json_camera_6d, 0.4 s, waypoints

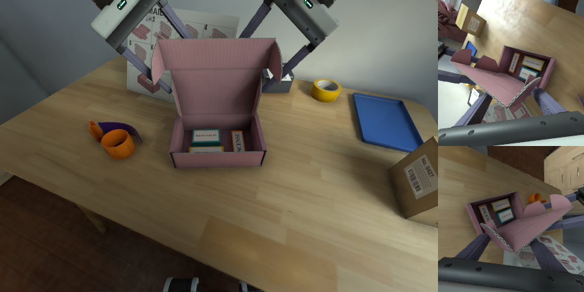R 74 -177 420, -57 52 64, -74 -67 -12, 96. L -85 -174 416, 57 50 65, -71 70 9, 96. Base. Head 0 50. Camera 424, 0 -64 -77
{"right": {"position": [0.074, -0.177, 0.420], "rotation": [-0.364, 0.537, -0.761, -0.736, -0.667, -0.119], "gripper": 0.096}, "left": {"position": [-0.085, -0.174, 0.416], "rotation": [0.409, 0.518, -0.751, -0.711, 0.697, 0.094], "gripper": 0.096}, "base": [0.000, 0.000, 0.000], "head": [0.001, 0.873]}

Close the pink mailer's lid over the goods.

{"right": {"position": [0.072, -0.134, 0.411], "rotation": [-0.289, 0.686, -0.668, -0.769, -0.582, -0.265], "gripper": 0.096}, "left": {"position": [-0.081, -0.131, 0.408], "rotation": [0.343, 0.668, -0.660, -0.748, 0.620, 0.239], "gripper": 0.096}, "base": [0.000, 0.000, 0.000], "head": [0.002, 0.872]}
